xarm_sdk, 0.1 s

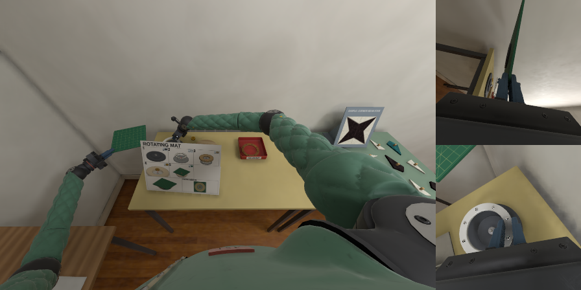R 930 99 69, 34 52 -79, 84 -55 0, 16. L 880 490 87, 65 -76 0, 0 0 100, 5. Base. Head -14 48. Camera 143 -15 814, 64 -17 -75, -25 -97 1
right.set_servo_cartesian([930.2, 99.2, 68.6, -179.9, -38.1, 56.7])
right.set_gripper_position(123)
left.set_servo_cartesian([880.2, 490.0, 87.0, 90.1, -0.2, 40.5])
left.set_gripper_position(37)
base.move(0.0, 0.0, 0.0)
head.move(-14.3, 48.0)

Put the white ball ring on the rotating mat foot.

right.set_servo_cartesian([930.8, 96.8, 52.7, -179.9, -38.1, 56.6])
right.set_gripper_position(4)
left.set_servo_cartesian([880.2, 490.2, 87.8, 89.4, -0.3, 40.5])
left.set_gripper_position(0)
